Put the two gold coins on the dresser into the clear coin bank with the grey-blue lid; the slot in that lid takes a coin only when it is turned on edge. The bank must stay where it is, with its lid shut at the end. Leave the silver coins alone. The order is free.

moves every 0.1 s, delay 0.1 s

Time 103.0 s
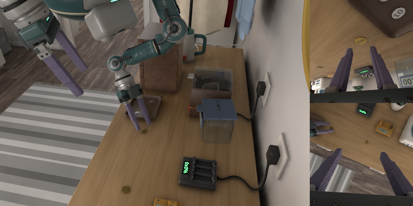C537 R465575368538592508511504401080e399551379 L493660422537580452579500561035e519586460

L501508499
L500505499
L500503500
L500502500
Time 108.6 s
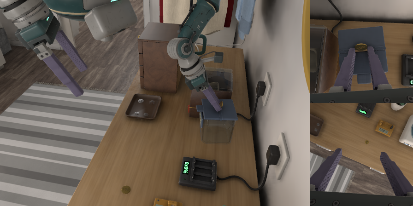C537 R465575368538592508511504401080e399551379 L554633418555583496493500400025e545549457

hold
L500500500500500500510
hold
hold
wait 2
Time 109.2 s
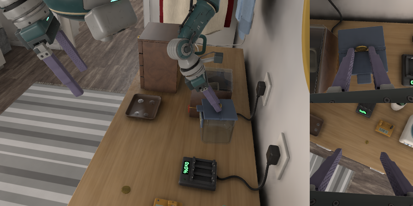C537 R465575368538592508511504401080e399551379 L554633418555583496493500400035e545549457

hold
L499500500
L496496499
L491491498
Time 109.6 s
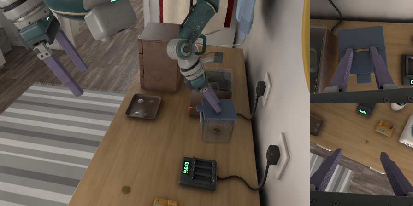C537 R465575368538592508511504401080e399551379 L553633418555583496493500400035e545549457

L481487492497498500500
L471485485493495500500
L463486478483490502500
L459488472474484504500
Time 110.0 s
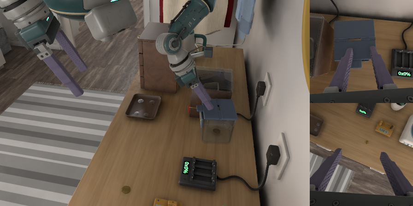C537 R465575368538592508511504401080e399551379 L542627412555583490501487401035e542548453

L459492469470482507500
L459494468469481511500e488511490
L460496468470481515500
L461497468472482517500
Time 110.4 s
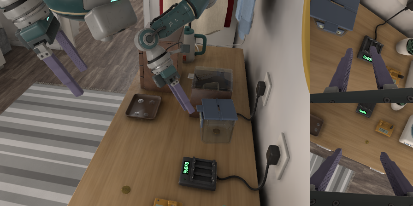C537 R465575368538592508511504401080e399551379 L524624399548581467533449420035e537554448

L461499468474483520500
L461501468475483524500
L463503468477483527500
L463505468480483529500
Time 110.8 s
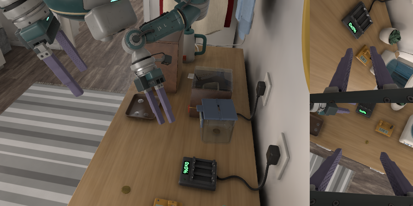C537 R465575368538592508511504401080e399551379 L507624385532580448569443455035e532562448

L464507469483484531500e488519501
L464509469486485533500
L466513470490485533500
L468517473494486531500
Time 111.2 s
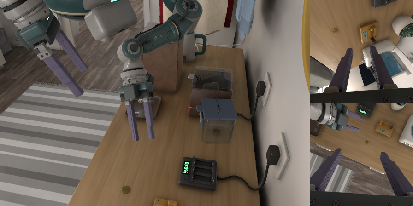C537 R465575368538592508511504401080e399551379 L492628372508578438596477484035e525571448

L473519477496491523500
L479519482498495513500
L486516488499498506500
L492511494
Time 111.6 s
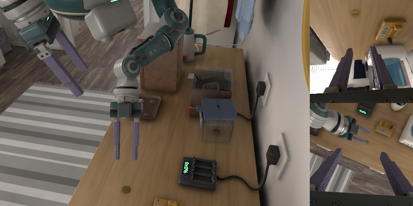C537 R465575368538592508511504401080e399551379 L482636363497576435600500495035e515576446

L497506498
hold
L500500500
hold
hold
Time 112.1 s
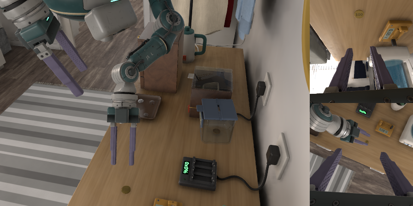C537 R465575368538592508511504401080e399551379 L481637363496576435600500494035e513577446

hold
R500502500 L500502500
R500508500e500508500 L500508500e501506499
R500516500e500517500 L500516500e502515499
R500523500e500522500 L501523500e501521500
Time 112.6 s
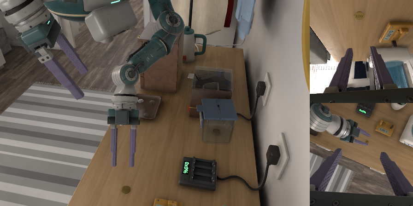C537 R465579368538592508511504401080e399554379 L481641363496576435600500494035e514580446

R500526500e498524501 L500526500e498523500
R500526500e498524501 L500526500e498523501
R500522500e500521500 L500522500e500522500
R500521500e500521500 L500521500e501521500
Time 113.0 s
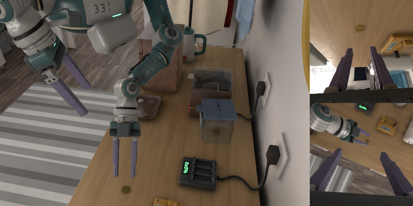C537 R465590368538592508511504401080e398564379 L481652363496576435600500494035e513590446

R500518500e501520500 L500518500e502520500
R500512500e502516499 L500512500e503516500
hold
R500500500
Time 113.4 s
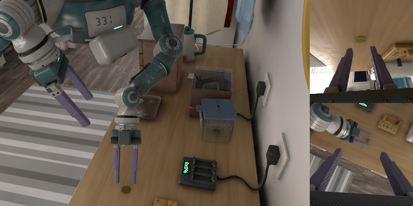C537 R465595368538592508511504401080e399571379 L481657363496576435600500494035e514596446

hold
hold
hold
L500503499
L500505497
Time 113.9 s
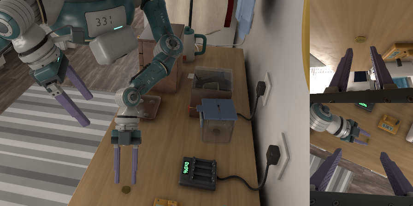C537 R465595368538592508511504401080e399571379 L481657363496576435600500494035e513596446

L500509496
L499511496
L499509497
L500506499
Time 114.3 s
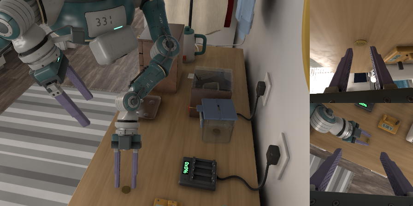C537 R465595368538592508511504401080e399571379 L481661361496576435600500494035e510597445

L500504500
L501503500
L500502500
hold
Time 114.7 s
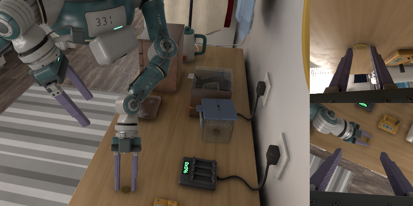C537 R465595368538592508511504401080e399571379 L481663361496576435600500494035e509597445

L500501500
hold
L500501500
hold
hold
L500501500500500500486
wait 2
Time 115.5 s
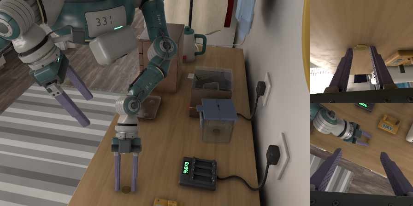C537 R465595368538592508511504401080e399571379 L481663361496576435600500494035e509597445

hold
hold
hold
L501498501500500500495
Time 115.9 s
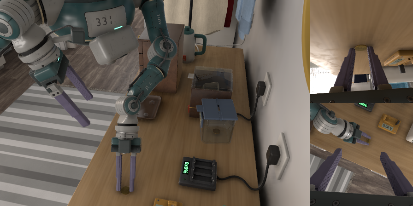C537 R465595368538592508511504401080e399571379 L481663361496576435600500494025e509597445

L501492501
L502481502500501497500
L505469506501503492500
L511461513502507484500
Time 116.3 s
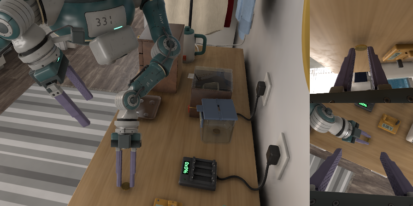C537 R465595368538592508511504401080e399571379 L482655363499576435600494492025e514595445

L517460520505511474500e522475493
L523464526508515468500e518470490
L528468531512516466500e516469491
L531473534516517467500e514470493
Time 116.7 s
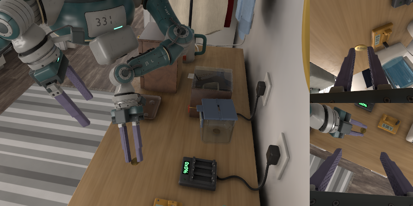C537 R465595368538592508511504401080e399571379 L491639373520579441585456470025e523583442

L533478536519517469500e512471495
L535482537522517471500e512472498
L537485538524518474500e513473501
L540488539527518477500
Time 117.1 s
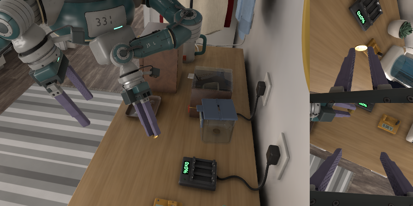C537 R465595368538592508511504401080e399571379 L506631389540581457549441435025e529571442

L541491539529518480500
L541493538531519484500
L543494538532520487500
L544497536531519491500
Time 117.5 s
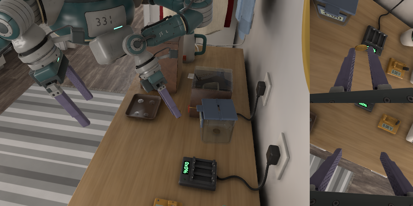C537 R465595368538592508511504401080e399571379 L524627405552583480513469406025e538563447

L545500534528517495500
L543502529522513497500
L537504520512507499500
L528505511
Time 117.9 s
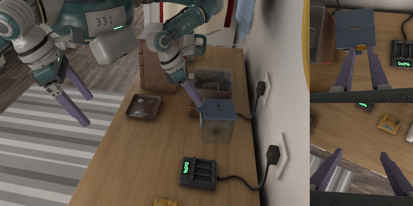C537 R465595368538592508511504401080e399571379 L542628417553585496494499400025e546559458

L519504505
L510503501
hold
hold
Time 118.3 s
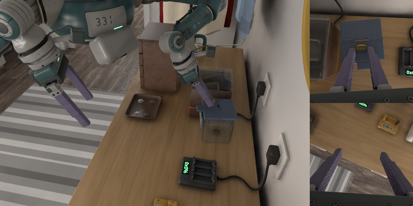C537 R465595368538592508511504401080e399571379 L547629419553584496494500400025e548559461

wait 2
L504500499500500499500
L508501499500500497500
L511502499500500496500
L512502499500500496500
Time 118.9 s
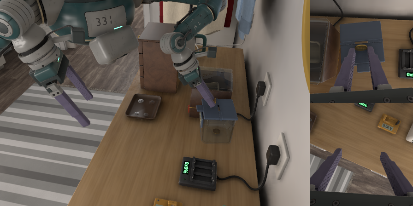C537 R465595368538592508511504401080e399571379 L550630418556583496494500400025e548560461

L510502499500500497500
L507503500500500498500
L504504500
L502504500
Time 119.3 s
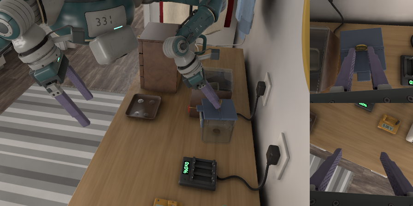C537 R465595368538592508511504401080e399571379 L553631418559581496494500400025e549561461

L501503500
L500502500
L500502500
L500503500
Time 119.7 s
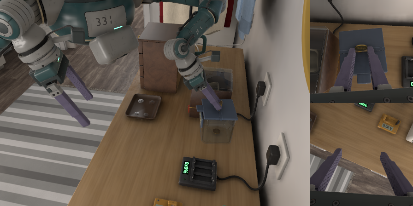C537 R465595368538592508511504401080e399571379 L554632418559581496494500400025e549561461

L500503500
L499503500e499498498
hold
hold
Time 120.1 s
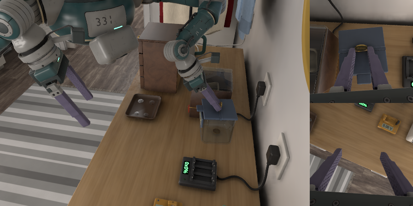C537 R465595368538592508511504401080e399570379 L554633418559581496494500400025e548561461

hold
L501500500500500500515
hold
L500500500
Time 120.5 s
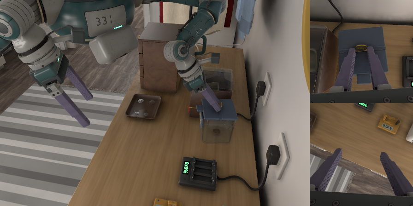C537 R465595368538592508511504401080e399571379 L554633418559581496494500400025e548561461

hold
hold
hold
L499497500
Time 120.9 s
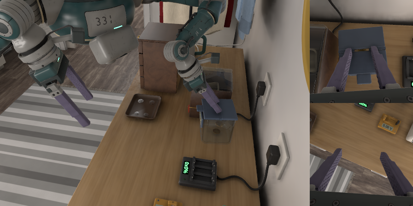C537 R465595368538592508511504401080e399570379 L554633418559581496494500400040e548561461

L497492500
L491485500
L483477501
L476474502
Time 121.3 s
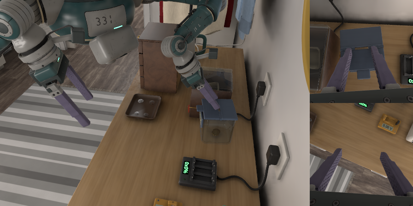C537 R465595368538592508511504401080e399570379 L550627418559581496493500400040e548558460

L471475502
L469477501
L471481502e490498486
L477487501e490503487
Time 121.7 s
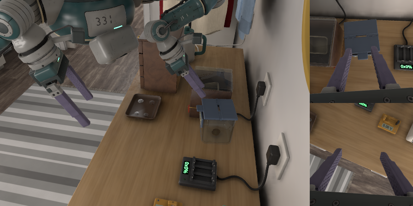C537 R465596368538592508511504401080e399571379 L537617419559581496493500400040e544555455

L485492501e494502492
L492496501
hold
L499500500
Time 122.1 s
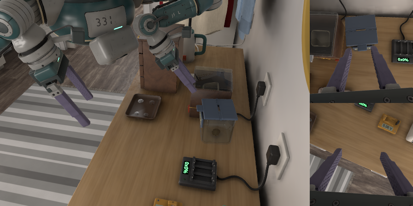C537 R465595368538592508511504401080e399571379 L533615420559581496493500400040e542555452

hold
hold
hold
hold
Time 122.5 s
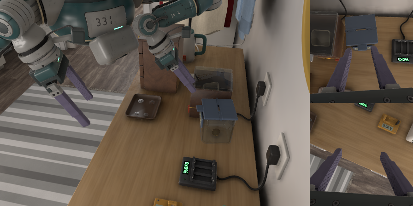C537 R465595368538592508511504401080e399571379 L533615419559581496494500400040e542555452

hold
hold
hold
hold
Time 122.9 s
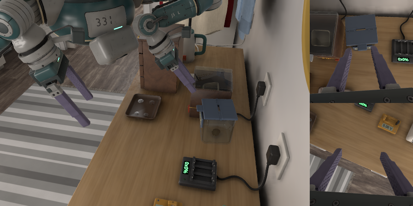C537 R465595368538592508511504401080e399571379 L533615419559581496494500400040e542555452

hold
hold
hold
hold
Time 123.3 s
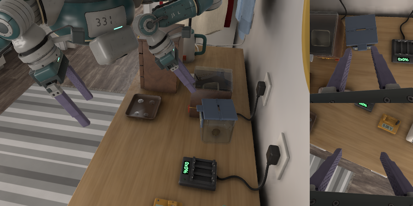C537 R465595368538592508511504401080e399571379 L533615419559581496494500400040e542555452

hold
hold
hold
hold
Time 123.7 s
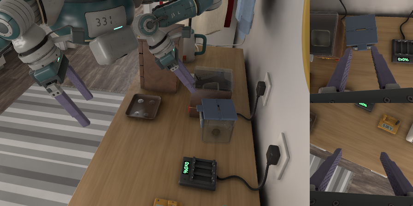C537 R465595368538592508511504401080e399571379 L533615419559581496494500400040e542555452

hold
hold
hold
hold
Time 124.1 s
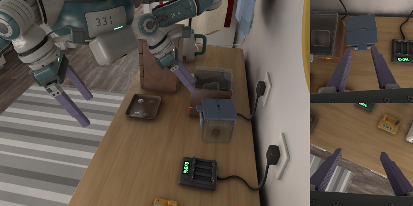C537 R465595368538592508511504401080e399571379 L533615419559581496494500400040e542555452

hold
hold
hold
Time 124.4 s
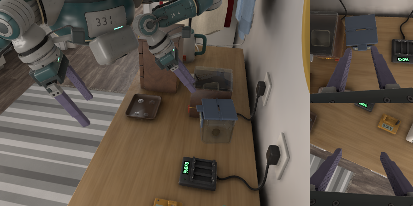C537 R465595368538592508511504401080e399571379 L533615419559581496494500400040e542555452

hold
hold
hold
hold
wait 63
done
